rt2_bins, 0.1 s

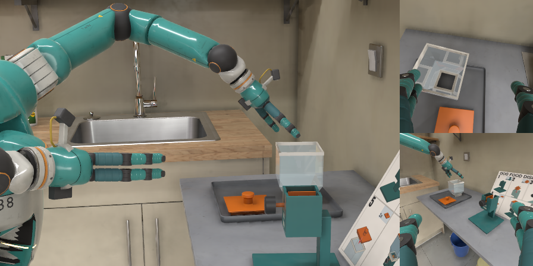R 387 -46 280, 35 92 -17, 94 -34 7, 126, tips 0 -75 146, 12 74 147, -12 74 147. L 524 567 209, 61 26 -75, 46 -88 7, 126, tips 0 75 145, 12 -74 147, -12 -74 146. Base. Camera 810 -848 529, -33 92 -22, 94 34 -2

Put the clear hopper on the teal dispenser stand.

0 128 128 128 128 128 128 0 128 128 128 128 128 128 128 128 128 129 143 125 129 136 120 0 128 128 128 128 128 128 128 128 128 128 128 128
